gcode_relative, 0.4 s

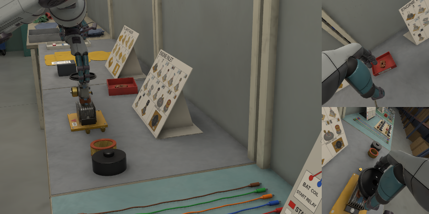R 593 -84 207, 0 -1 -100, -6 -100 1, 106, tips 21 -5 153, 34 121 155, 9 122 154. L 614 337 305, 0 0 -100, -100 5 0, 80, tips 21 -8 153, 34 -108 155, 9 -108 154. Base. Camera 382 -1827 628, 28 91 -31, 95 -31 -3

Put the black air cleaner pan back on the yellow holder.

T1 G91 G1 X-0.5 Y0.1 Z-7.1 A0.0 B0.0 C0.0 S90.9
T2 G91 G1 X0.0 Y0.0 Z0.0 A0.0 B0.0 C0.0 S79.5
